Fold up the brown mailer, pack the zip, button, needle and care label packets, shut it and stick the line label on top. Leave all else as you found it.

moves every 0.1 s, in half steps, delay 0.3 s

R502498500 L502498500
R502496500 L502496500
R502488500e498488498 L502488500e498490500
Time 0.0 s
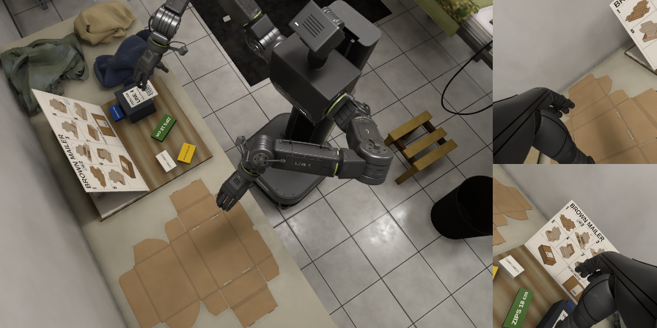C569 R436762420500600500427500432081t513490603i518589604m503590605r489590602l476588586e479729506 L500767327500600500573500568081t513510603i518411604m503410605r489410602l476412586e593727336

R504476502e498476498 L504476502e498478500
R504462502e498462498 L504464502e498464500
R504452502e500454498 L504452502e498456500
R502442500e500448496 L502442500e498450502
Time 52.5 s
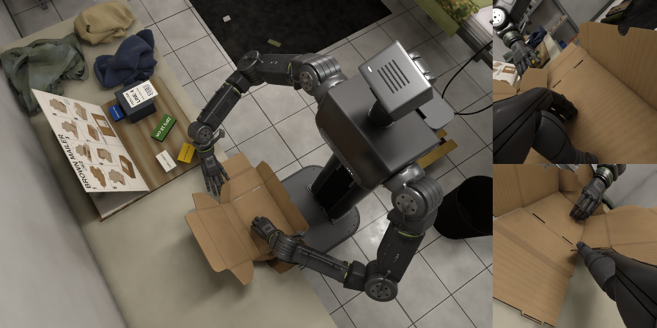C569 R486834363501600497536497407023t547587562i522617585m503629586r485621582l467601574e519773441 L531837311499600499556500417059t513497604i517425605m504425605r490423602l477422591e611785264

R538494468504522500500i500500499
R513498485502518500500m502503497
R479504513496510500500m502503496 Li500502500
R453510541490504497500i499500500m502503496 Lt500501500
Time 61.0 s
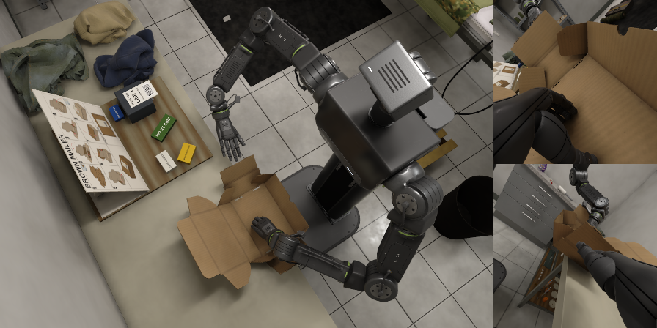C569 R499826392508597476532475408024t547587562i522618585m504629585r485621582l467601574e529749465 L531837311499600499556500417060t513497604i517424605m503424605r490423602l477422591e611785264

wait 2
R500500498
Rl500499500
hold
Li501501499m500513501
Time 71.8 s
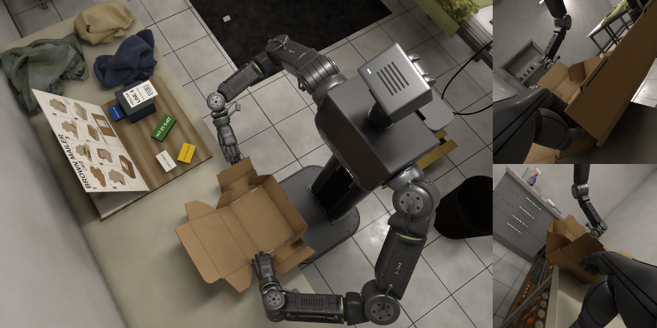C569 R501827383513591461531459414081t513479597i518600598m503600599r490602595l476598578e543772457 L529825283494595530519531407000t514464604i517454605m504456604r490457602l477458591e603769250

R537462460 L504500502
R533466458498502500500 L506500502498500502500
R527474458494500500500 L507500509490496503500t503468480i499523488
R523480461494498500500 L511500517482494503500
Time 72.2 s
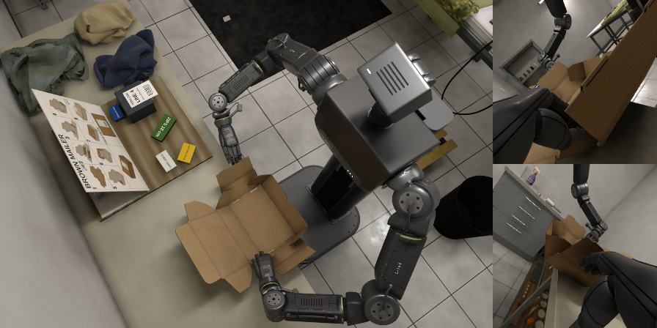C569 R504823380513592463529460413081t513479597i518600598m503600599r490602595l476598578e545771459 L529825283494595530519531407000t514464604i517454605m504456604r490458602l477458591e603769250

R520482465494498498500 L517500523474490506500
R520484469494498498500 L520502527467486508500
R520488475 L522504528465480516500i499524487m500508496r500502499
R517492479 L524508528464476526500
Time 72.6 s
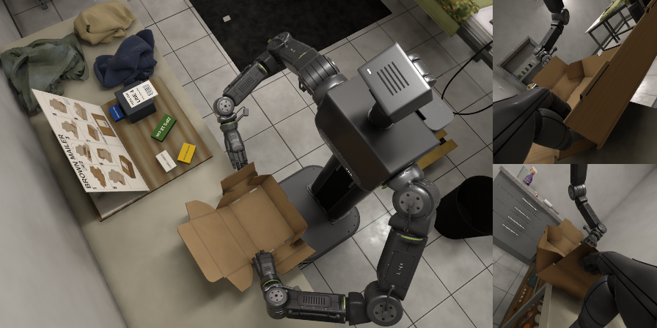C569 R508819372513591461530459414081t513479597i518600598m503600599r490602595l476598578e545772458 L530825284492597523521524405000t514464604i517454606m504456604r490458601l477458591e607767248

R513494487498500500500 L526514528463470540500
R507496492i500501499 L528520530463468550500
L526520528469472548500
L523522524475480538500
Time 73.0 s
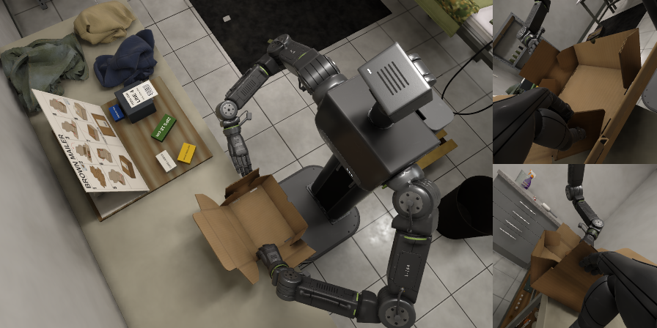C569 R511817368514590459530456415081t513479597i518600598m503600599r490602595l476598578e545773457 L533825288479598499531505405000t514464604i517454606m504456604r490458601l477458591e617765245

L519522513482488523500
L518522505487494511500
L516522499492498503500
L514524497494500500500
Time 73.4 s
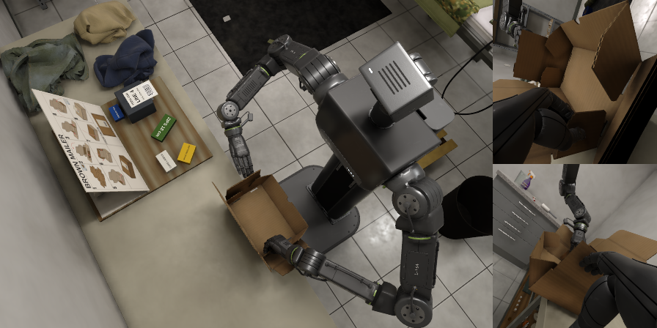C569 R512817367514590458529456415081t513479597i517600597m503600599r490602595l476598578e545773457 L536828292456587476546499411000t513464604i517454606m504456604r489458601l477458591e629770250

L512522497
Lt506467478i499521489r501503499
hold
hold
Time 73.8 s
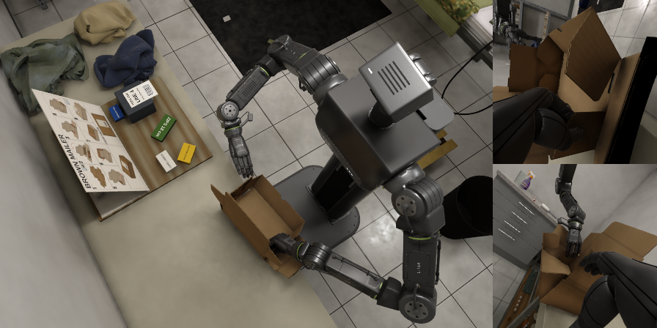C569 R512817367514590458529456415081t513479597i518600597m503600599r490602595l476598578e545773457 L538829292453584472546496411000t512464603i517454606m504456604r489458601l477458591e630770250

Ri500500501
hold
hold
R502498498i500499500
hold
